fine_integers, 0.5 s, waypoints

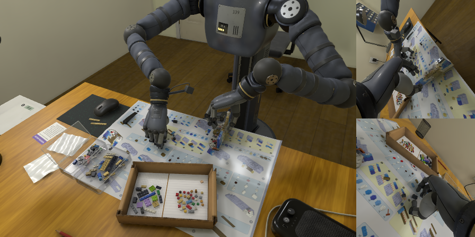R 616 56 -2, 5 3 -100, 86 51 6, 14, tips 17 26 107, 17 68 107, 6 43 74, -10 40 66, -22 39 60. L 499 217 80, 25 7 -97, -29 96 0, 31, tips 15 -24 124, 24 -70 125, 7 -70 125, -10 -40 66, -21 -39 59. Camera 1018 526 611, -56 -54 -64, -65 76 -7
61617,5584,-195,15381,27070,769,1444,1687,2616,10663,1737,6791,10733,598,4330,7442,-1009,4046,6626,-2162,3902,5977,49915,21700,8029,-4249,28536,532,3089,1494,-2380,12422,2361,-6952,12524,676,-6986,12508,-987,-4043,6602,-2089,-3889,5942

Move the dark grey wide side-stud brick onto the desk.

61541,5631,-247,15347,27099,754,700,1687,3117,10662,1734,6242,10755,596,4336,7497,-1019,4084,6642,-2138,3900,6031,49924,21704,8032,-4251,28536,529,3074,1520,-2441,12452,2358,-6959,12522,679,-6994,12504,-996,-4079,6608,-2060,-3882,5939
